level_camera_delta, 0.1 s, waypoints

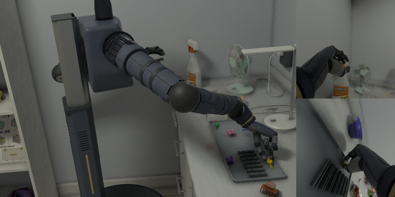R 373 731 1094, 3 87 -50, 100 0 6, 0, tips 15 38 124, 16 56 126, 6 44 68, -9 40 60, -21 40 54. L 28 522 1758, 98 13 -16, -20 86 -48, 15, tips 15 -32 124, 21 -62 125, 4 -62 125, -13 -62 121, -28 -64 109. Base. Camera 753, -3 39 92, 100 8 0

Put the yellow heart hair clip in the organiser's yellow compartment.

R500474500501498500500t501504499i501495498m500501498r500501498l499501499 L500500500500500500501t501500500m500500500r500500501l500500500 B500500500
